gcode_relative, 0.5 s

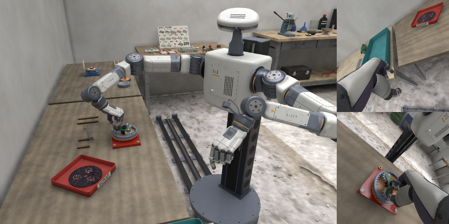R 543 -330 79, 0 0 -100, -89 46 0, 2, tips 16 34 124, 16 57 125, 7 45 63, -10 43 56, -22 42 51. L 495 276 163, 0 0 -100, -99 17 0, 32, tips 15 -14 124, 15 -79 126, 6 -43 74, -9 -40 66, -21 -39 60. Base. Camera 1109 682 705, -60 -67 -44, -74 67 -1

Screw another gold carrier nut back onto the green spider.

T1 G91 G1 X1.5 Y0.5 Z0.7 A-0.1 B0.2 C-59.7 S0.0
T2 G91 G1 X0.0 Y0.0 Z0.0 A0.0 B0.0 C0.0 S32.1
